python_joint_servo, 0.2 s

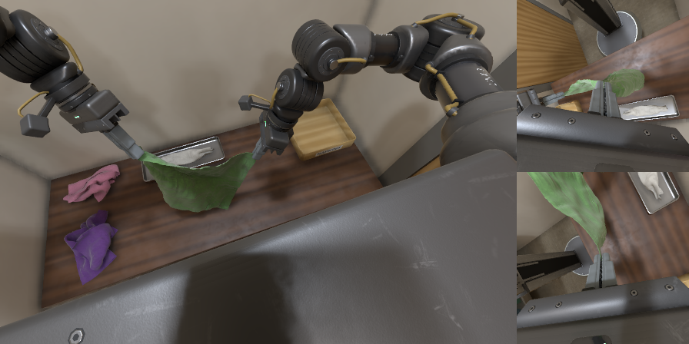R joints 74 39 -81 126 -72 -9 100, 411 -127 308, 1 41 -91, 95 -28 -11, 2. L joints 109 28 -107 108 -64 38 135, 427 130 431, -39 -27 -88, 54 71 -45, 2. Torso joints 944. Base. Camera 110 -22 820, 43 -16 -89, -34 -94 0
right.servo_j([1.287, 0.680, -1.407, 2.205, -1.255, -0.158, 1.747])
right.gripper.move(0.002)
left.servo_j([1.895, 0.497, -1.869, 1.885, -1.111, 0.670, 2.364])
left.gripper.move(0.002)
torso.move(0.944)
base.move(0.000, 0.000, 0.000)

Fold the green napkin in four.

right.servo_j([1.412, 0.648, -1.490, 2.189, -1.272, -0.022, 1.763])
right.gripper.move(0.003)
left.servo_j([1.832, 0.590, -1.833, 1.954, -1.051, 0.610, 2.502])
left.gripper.move(0.003)
